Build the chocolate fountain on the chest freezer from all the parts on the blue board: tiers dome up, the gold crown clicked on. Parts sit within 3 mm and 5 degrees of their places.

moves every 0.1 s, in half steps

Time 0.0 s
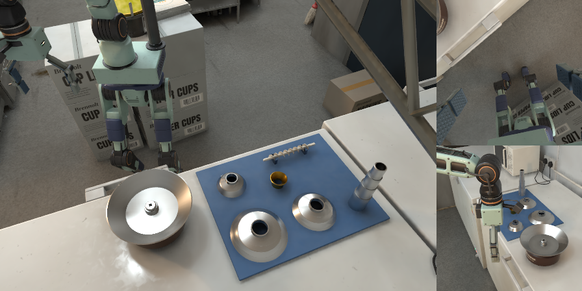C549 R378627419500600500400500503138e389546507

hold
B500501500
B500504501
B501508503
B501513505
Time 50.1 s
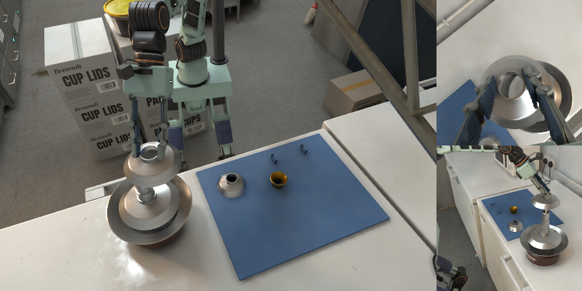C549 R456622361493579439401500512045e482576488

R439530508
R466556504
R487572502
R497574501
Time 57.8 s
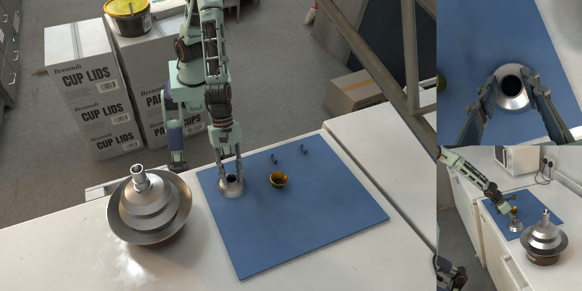C549 R508698393514587452404500472040e489576490

R498444499
R492416493
R484404484
R472402476500506500500
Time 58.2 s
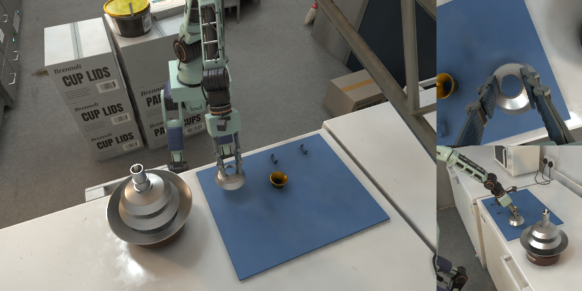C549 R506681392514587452404500472039e488572499

R463404468500512500500
R454410459500516500500
R448418453500518500500
R443422451500518500500e508508486
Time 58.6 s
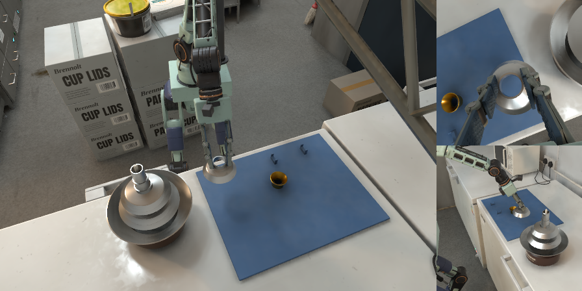C549 R496662384509587451402501483039e486571501

R441422450500518500500
R444420449499516502500
R444424451499516502500
R443422451498516499500
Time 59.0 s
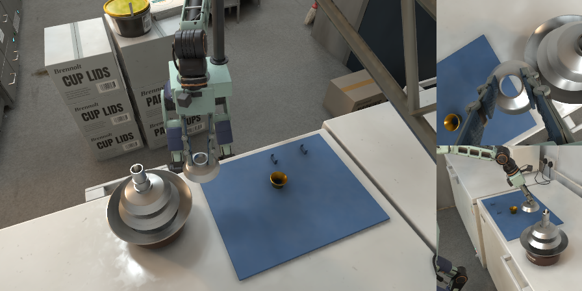C549 R484645373502587451400500495039e488574495

R441420450498516499500
R443422451498516499500
R448428453497516501500
R458442464497512501500
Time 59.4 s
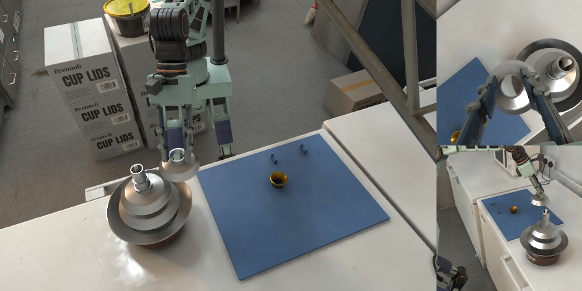C549 R472628362497587451400501508039e486580483

R470456472499508502500
R485478485500506500500
R496494495
R500498500497500501500
